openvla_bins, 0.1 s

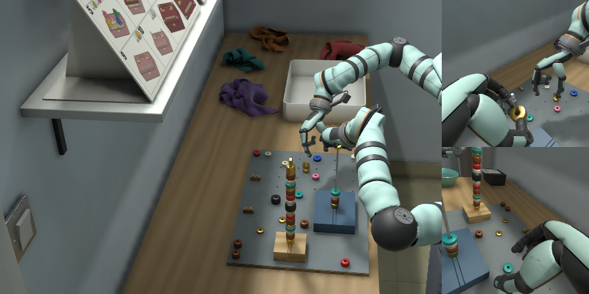R 273 10 1866, 27 96 7, -91 28 -30, 26, tips 12 13 105, 13 66 106, 5 36 62. L 303 0 1711, 27 44 85, 90 19 -39, 9, tips 14 -22 90, 15 -52 92, 6 -37 56. Base. Camera 1176, -5 -84 -54

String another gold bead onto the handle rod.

128 128 128 128 128 128 83 128 128 128 128 128 128 128 128 128 129 136 133 128 128 128 21 128 128 128 128 128 128 128 128 128 128 128 128
